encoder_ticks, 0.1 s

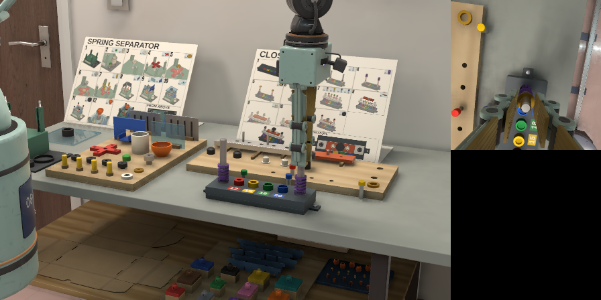R joints 1 39 113 0 29 30, 736 -16 128, 0 0 -100, -52 -85 0, 28. Torso joints 152. Base. Camera 387 -1381 579, 12 94 -30, 99 -13 0
2063,2490,3329,2050,2375,2390,28,152,0,0,2048

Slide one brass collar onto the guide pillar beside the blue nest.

2063,2506,3335,2050,2350,2390,19,152,0,0,2048
